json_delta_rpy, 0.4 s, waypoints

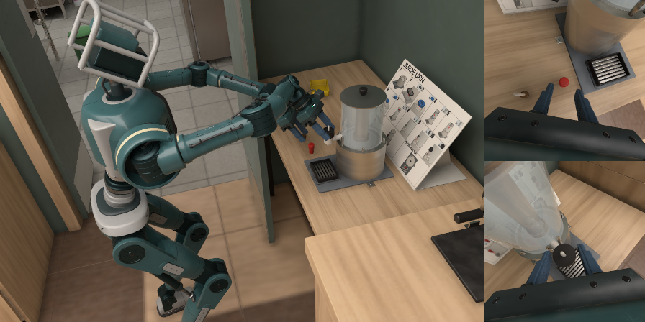R 644 -147 186, 45 -48 -75, -73 -69 1, 51. L 627 8 81, 43 -36 -83, -64 -77 0, 40. Base. Camera 6 -1206 1080, 22 75 -63, 92 -37 -12

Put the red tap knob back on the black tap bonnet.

{"right": {"position": {"x": -1.3, "y": 1.2, "z": -1.0}, "rotation": {"roll": 1.0, "pitch": 0.5, "yaw": 47.5}}, "base": {"forward": 0.1, "left": -0.3, "turn_left": 0.0}}
